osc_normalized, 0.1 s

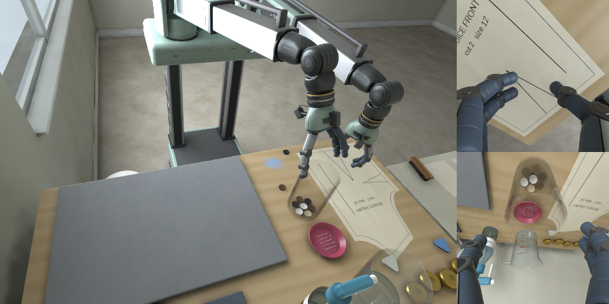R 807 45 208, 44 13 -89, -28 96 0, 125, tips 0 -72 146, 12 70 147, -12 70 147. L 724 239 84, 0 0 -100, -78 -63 0, 42, tips 0 31 145, 12 -28 146, -12 -28 146. Camera 1142 -363 679, -64 28 -72, 31 95 9

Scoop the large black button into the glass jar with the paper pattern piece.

[0.003, 0.006, 0.002, 0.000, 0.000, 0.000, -0.98, 0.000, 0.000, 0.000, 0.000, 0.000, 0.000, 0.000, 0.000, 0.000, 0.004, 0.000, -0.005, 0.007, -0.003, -0.015, 0.38, 0.000, 0.018, 0.003, 0.000, -0.028, 0.003, 0.000, -0.028, 0.003]
